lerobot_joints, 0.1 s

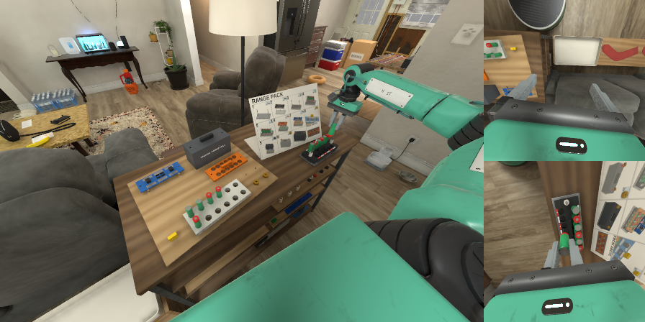R joints 115 84 -113 80 -87 93 -103, 494 -694 190, -1 1 -100, 99 15 -1, 20. L joints 151 69 -123 123 120 -100 50, 405 348 366, 0 0 -100, 0 100 0, 110. Torso joints 625. Base. Head -28 45. Camera 126 -39 598, 63 -33 -71, -46 -89 0
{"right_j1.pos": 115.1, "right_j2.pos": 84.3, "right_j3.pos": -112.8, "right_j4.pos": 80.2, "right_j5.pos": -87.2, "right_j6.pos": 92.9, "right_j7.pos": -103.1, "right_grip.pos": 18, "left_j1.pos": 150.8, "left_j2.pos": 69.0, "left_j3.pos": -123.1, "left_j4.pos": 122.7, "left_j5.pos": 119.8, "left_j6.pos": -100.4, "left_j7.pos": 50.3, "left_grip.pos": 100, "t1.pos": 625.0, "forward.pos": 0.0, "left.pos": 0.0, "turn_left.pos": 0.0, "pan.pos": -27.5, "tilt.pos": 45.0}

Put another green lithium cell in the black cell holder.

{"right_j1.pos": 113.9, "right_j2.pos": 82.0, "right_j3.pos": -116.5, "right_j4.pos": 70.8, "right_j5.pos": -85.8, "right_j6.pos": 88.5, "right_j7.pos": -110.6, "right_grip.pos": 9, "left_j1.pos": 150.8, "left_j2.pos": 68.9, "left_j3.pos": -123.1, "left_j4.pos": 122.6, "left_j5.pos": 119.9, "left_j6.pos": -100.4, "left_j7.pos": 50.3, "left_grip.pos": 100, "t1.pos": 624.7, "forward.pos": 0.0, "left.pos": 0.0, "turn_left.pos": 0.0, "pan.pos": -27.4, "tilt.pos": 45.0}
